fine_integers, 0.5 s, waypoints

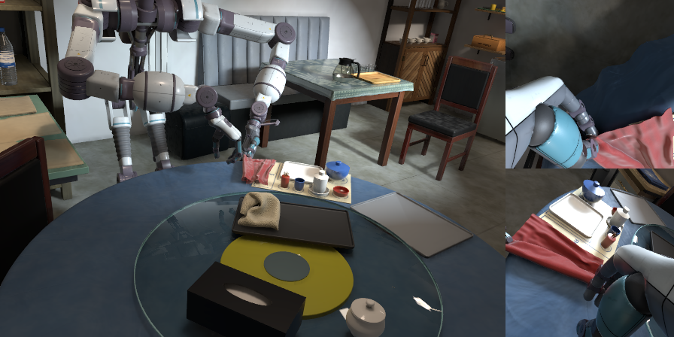R 667 125 90, -10 -11 -99, 63 76 -15, 31, tips 22 33 153, 30 84 155, 6 84 155. L 542 311 9, 79 -60 -9, 22 14 97, 2, tips 22 -50 151, 29 -71 154, 6 -73 154. Base. Camera 2048 -608 794, -76 48 -43, 49 86 9
66673,12504,9032,-10448,-28973,2184,3095,2177,3255,15300,2963,8369,15452,566,8411,15468,54241,31120,900,14117,9313,5080,181,2215,-5002,15091,2929,-7140,15371,571,-7306,15355,0,0,0

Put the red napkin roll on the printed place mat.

66669,12504,9031,-10448,-28973,2184,3121,2166,3267,15301,2963,8347,15500,566,8468,15492,54248,31118,905,14115,9312,5081,867,2107,-4302,15293,2936,-7418,15462,549,-6985,15413,9,15,0
